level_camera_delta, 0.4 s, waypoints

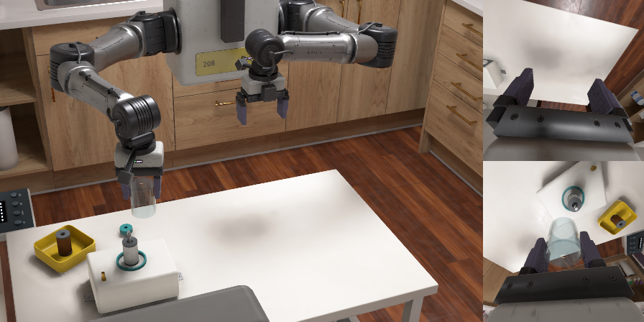R -198 815 1196, 0 100 0, -100 0 -5, 53. L 60 795 1501, 0 100 0, 94 0 35, 94. Camera 1064, 1 53 85, 100 -1 0

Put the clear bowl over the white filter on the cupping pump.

R471518476500500500496 L500500500
